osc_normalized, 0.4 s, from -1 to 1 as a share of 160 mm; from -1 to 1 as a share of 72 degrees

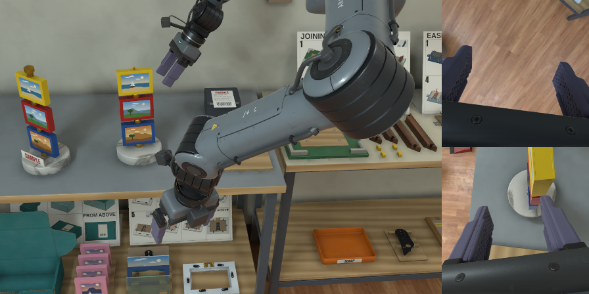R 441 -184 279, 53 25 -81, 46 -89 3, 56. L 287 373 243, 22 -27 -94, -78 -62 0, 94. Base. Camera 140 1102 953, 8 -82 -57, -99 -13 4

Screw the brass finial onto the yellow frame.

[-0.248, 0.281, -0.476, -0.114, 0.139, 0.117, -0.19, 0.000, 0.000, 0.000, 0.000, 0.000, 0.000, -1.00, 0.000, 0.000, 0.000]
